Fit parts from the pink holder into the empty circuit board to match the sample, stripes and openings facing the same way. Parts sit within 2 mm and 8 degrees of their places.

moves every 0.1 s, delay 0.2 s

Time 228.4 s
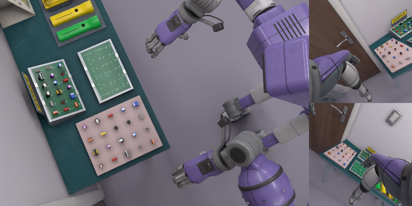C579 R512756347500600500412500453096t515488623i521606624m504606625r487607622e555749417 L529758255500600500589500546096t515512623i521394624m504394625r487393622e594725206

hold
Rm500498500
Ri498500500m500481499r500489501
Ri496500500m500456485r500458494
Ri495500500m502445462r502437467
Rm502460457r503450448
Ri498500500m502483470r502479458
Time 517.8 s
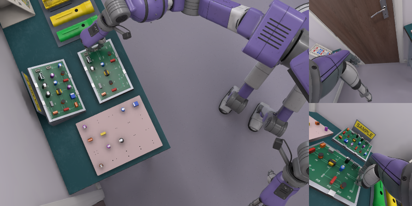C579 R446806363496600498409496459004t515533624i516559626m507545564r490542558e535782400 L578757237501600500553500585096t515512623i521394624m504394625r487393622e649745227

hold
R499502499
R499502499
R499502500
hold
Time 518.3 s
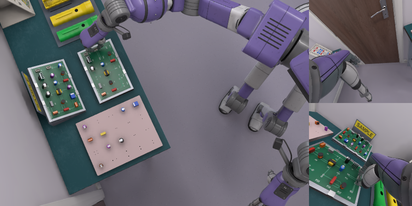C579 R446807363496600498409496459004t515533624i516559626m507545564r490542558e535782400 L578757237501600500553500585096t515512623i521394624m504394625r487393622e649745227

R501500500
R502500500
R501502501
R499503500
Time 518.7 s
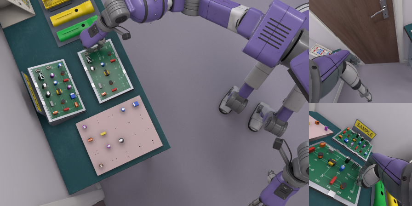C579 R446807363496600498409496459004t515533624i516559626m507545564r490542558e535782400 L578757237501600500553500585096t515512623i521394624m504394625r487393622e649745227

hold
hold
hold
hold
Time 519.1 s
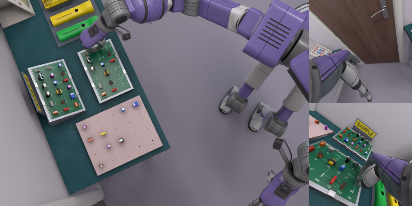C579 R446808363496600498409496459004t515533624i516558626m507545564r490542558e535783400 L578757237501600500553500585096t515512623i521394624m504394625r487393622e649745227

hold
Rt501504499i501496499
R500501500t500501500i500500501
Rt500499500i500501500
Rt500498500i500501499
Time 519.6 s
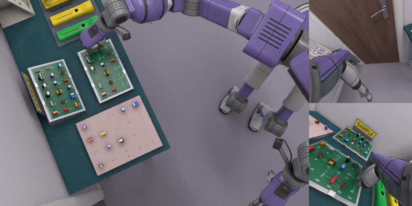C579 R446808363496600498409496459004t515533624i516559626m507545564r490542558e535783400 L578757237501600500553500585096t515512623i521394624m504394625r487393622e649745227

Rt500498500i500502499
Rt500497500i499503500
R500496500t500495500i499507500m500500502r500499503
R500491500t500497500i499505500m500501504r500499505
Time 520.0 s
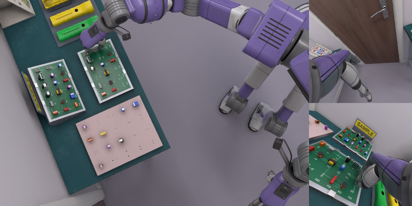C579 R446808363496600498409496459008t515530625i516561626m507545564r490542558e535783400 L578757237501600500553500585096t515512623i521394624m504394625r487393622e649745227

R501484498m500499507r500499506
R502480493500499500500m500500504r500499505
R507484477500494500500
R513492460500489500500m499500502
